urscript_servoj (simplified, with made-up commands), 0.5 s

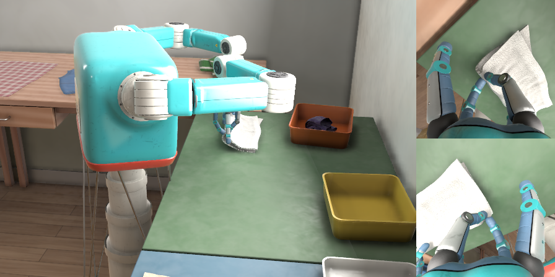R joints 88 22 -75 107 86 -88 -64, 328 14 867, -1 0 -100, -97 23 1, 1, tips 0 -5 123, 76 0 122, 0 9 123, -75 0 122. L joints 66 60 -59 114 -96 93 53, 422 238 865, 0 0 -100, 97 -23 0, 1, tips 0 6 123, 75 0 122, 0 -9 123, -75 0 122. Torso joints 377. Base. Camera -156 -1454 1545, 25 87 -42, 96 -28 0
right: servoj([1.5413, 0.3777, -1.3173, 1.8760, 1.5077, -1.5350, -1.1124])
right: rq_move(254)
right: set_thumb([0.000, -0.005, 0.123])
right: set_index([0.076, 0.000, 0.122])
right: set_middle([0.000, 0.009, 0.123])
right: set_ring([-0.075, 0.000, 0.122])
left: servoj([1.1549, 1.0465, -1.0298, 1.9925, -1.6739, 1.6194, 0.9250])
left: rq_move(253)
left: set_thumb([0.000, 0.006, 0.123])
left: set_index([0.075, 0.000, 0.122])
left: set_middle([0.000, -0.009, 0.123])
left: set_ring([-0.075, 0.000, 0.122])
set_torso([0.377])
set_base([0.000, 0.000, 0.0000])

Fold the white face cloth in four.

right: servoj([1.5019, 0.2881, -1.3811, 1.9181, 1.4271, -1.5032, -0.9874])
right: rq_move(255)
right: set_thumb([0.000, 0.025, 0.096])
right: set_index([0.075, 0.000, 0.122])
right: set_middle([0.000, -0.031, 0.082])
left: servoj([1.0443, 1.1219, -1.0505, 2.1345, -1.7429, 1.5537, 0.9714])
left: rq_move(255)
left: set_thumb([0.000, -0.025, 0.096])
left: set_index([0.076, 0.000, 0.122])
left: set_middle([0.000, 0.032, 0.081])
set_base([0.000, 0.000, -0.0007])
